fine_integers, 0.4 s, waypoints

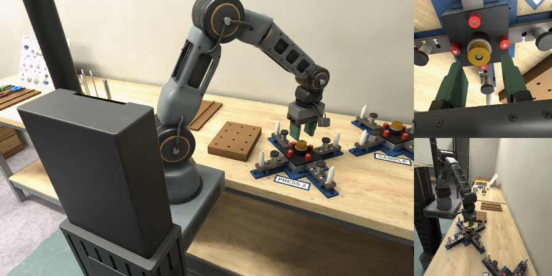R 371 -292 987, 1 1 -100, -74 67 0, 46. Base. Camera -430 -374 1465, 74 40 -54, 45 -89 -5
37130,-29209,98674,-12648,28637,124,4553,0,0,0

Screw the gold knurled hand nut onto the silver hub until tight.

34573,-26933,106047,-12674,28620,142,5953,5,0,1
